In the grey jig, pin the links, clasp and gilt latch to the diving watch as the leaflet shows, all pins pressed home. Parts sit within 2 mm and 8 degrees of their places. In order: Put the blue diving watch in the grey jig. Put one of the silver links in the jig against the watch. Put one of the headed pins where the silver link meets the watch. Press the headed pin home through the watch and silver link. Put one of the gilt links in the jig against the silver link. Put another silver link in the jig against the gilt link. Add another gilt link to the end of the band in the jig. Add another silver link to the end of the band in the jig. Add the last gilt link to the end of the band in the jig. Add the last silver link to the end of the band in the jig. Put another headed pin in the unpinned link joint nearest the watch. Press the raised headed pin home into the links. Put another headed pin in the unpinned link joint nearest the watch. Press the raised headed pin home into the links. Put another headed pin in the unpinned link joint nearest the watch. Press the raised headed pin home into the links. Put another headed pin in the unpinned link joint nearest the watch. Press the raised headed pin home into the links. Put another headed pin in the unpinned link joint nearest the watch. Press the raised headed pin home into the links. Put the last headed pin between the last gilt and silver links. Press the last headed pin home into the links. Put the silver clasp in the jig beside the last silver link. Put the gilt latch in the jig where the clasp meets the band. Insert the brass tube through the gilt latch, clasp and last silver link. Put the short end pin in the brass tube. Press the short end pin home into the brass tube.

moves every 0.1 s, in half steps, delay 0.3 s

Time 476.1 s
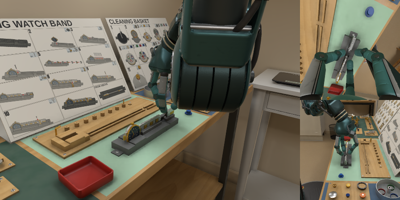C520 R511562397500600500569500427027t500478652i519511653m481511652e516522321

R460484487500480500500t500505500i495497500m504498500
R420488473500460500500
R398494464500444500500t500502499i497498498m503498499
R390496462500432500500t500501500i499499500m501499500
R388498462500424500500
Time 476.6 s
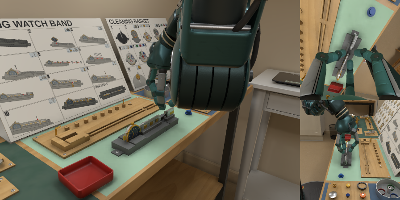C520 R507560396500600500573500431023t500481652i517510653m483510652e516522321

R388500462499420502500
R388504462497418501500
R387504463499418502500
R388506462499422502500
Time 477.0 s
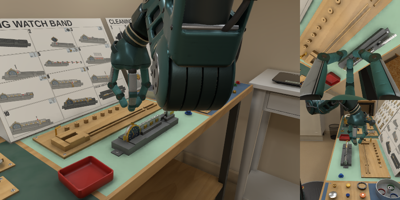C520 R485559388501600501596499473017t500483652i514508652m485509652e510522321

R390508462499428502500
R407514468497438501500
R430516476497450501500
R460514487499470502500
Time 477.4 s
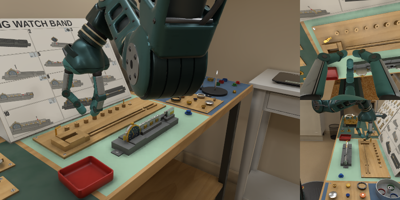C520 R458560379501600501593499537017t500483652i514508653m485509652e499518327

R486508496
R500504500
hold
hold
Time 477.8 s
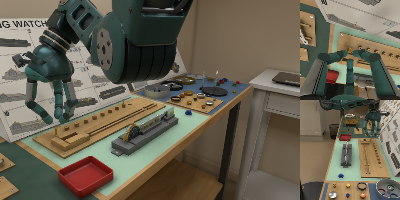C520 R445563375501600500577499564017t500483652i514508653m485509652e493516330

hold
R501512498
R503524499500502500500
R503524499
